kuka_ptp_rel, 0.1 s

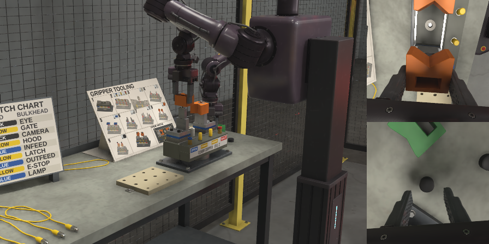R joints 95 35 -127 87 -56 6 8, 506 -220 49, 0 0 -100, -71 -70 0, 46. L joints 117 19 -113 104 -70 21 -97, 449 45 242, 0 -1 -100, -100 0 0, 55. Torso joints 843. Base. Camera -726 1569 657, 59 -77 -25, -79 -61 1

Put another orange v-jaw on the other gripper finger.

L: PTP_REL {A1 -0.25, A2 0.01, A3 -0.17, A4 -0.03, A5 0.19, A6 -0.27, A7 -0.04}
L: GRIP(45.7)
